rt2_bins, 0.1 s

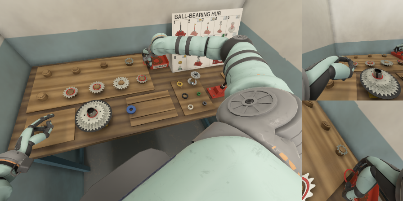R 575 -384 55, 1 -1 -100, 99 -11 1, 23, tips 13 15 91, 13 63 92, 5 37 54. L 389 110 137, 16 -69 -71, -98 -5 -18, 0, tips 28 -65 80, 24 -92 102, 4 -34 54. Base. Camera 94 -43 577, 41 -34 -84, -58 -81 5

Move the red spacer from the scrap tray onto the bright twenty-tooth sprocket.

0 123 145 128 127 127 138 229 128 128 128 128 128 128 128 128 128 128 128 128 128 128 128 255 128 128 128 128 128 128 128 128 128 128 128 128
